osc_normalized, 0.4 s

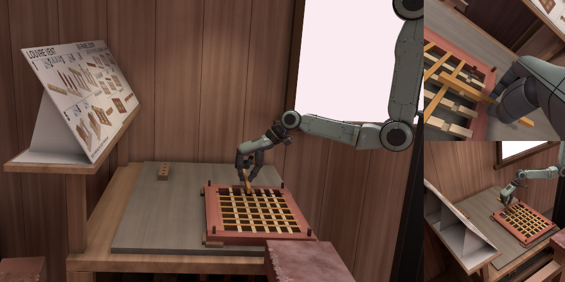R 521 -152 85, 11 -1 -99, 98 -15 11, 0, tips 19 41 148, 22 68 151, 8 52 85, -14 49 76. Base. Camera 764 1267 592, -8 -96 -26, -100 7 5

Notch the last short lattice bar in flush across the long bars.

[-0.004, 0.066, 0.002, -0.002, -0.005, -0.441, 1.00, 0.000, 0.000, 0.000, 0.000, 0.000, 0.000, 0.000, 0.000, 0.000, 0.000, 0.000, 0.000, 0.000, 0.000, 0.000]
